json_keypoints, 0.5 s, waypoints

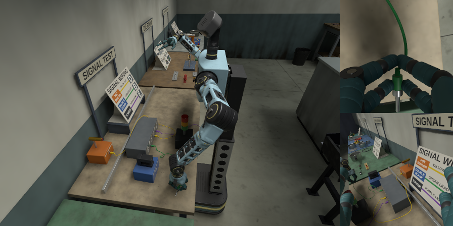R 397 -365 543, 37 91 -16, 89 -40 -21, 112, tips 19 -66 131, 19 66 131, -19 66 131, -19 -66 131. L 171 513 78, -3 -16 -99, -98 19 0, 0, tips 19 6 130, 19 -4 130, -19 -10 131, -19 14 131. Base. Camera 99 1082 973, 15 -79 -59, -98 -17 -3
{"right": {"points": [352.8, -475.2, 562.7, 338.4, -339.2, 556.9, 456.0, -391.7, 529.1], "thumb": [18.6, -65.9, 131.2], "index": [18.6, 65.7, 131.2], "middle": [-18.6, 65.7, 131.2], "ring": [-18.6, -65.7, 131.2]}, "left": {"points": [175.1, 531.4, 196.6, 161.3, 514.6, 78.2, 180.9, 510.8, 78.1], "thumb": [18.5, 6.1, 129.7], "index": [18.6, -4.4, 129.9], "middle": [-18.6, -10.1, 130.7], "ring": [-18.6, 13.6, 130.6]}, "base": [0.0, 0.0, 0.000]}

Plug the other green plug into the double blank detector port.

{"right": {"points": [352.9, -475.3, 562.6, 338.5, -339.3, 556.8, 456.0, -391.8, 529.0]}, "left": {"points": [204.7, 481.2, 197.2, 183.5, 476.3, 78.7, 196.7, 461.3, 78.7], "thumb": [18.5, -4.3, 124.5], "index": [18.6, 13.0, 119.6], "middle": [-18.6, 10.5, 120.4], "ring": [-18.6, -6.8, 121.4]}, "base": [0.2, 0.0, 0.000]}
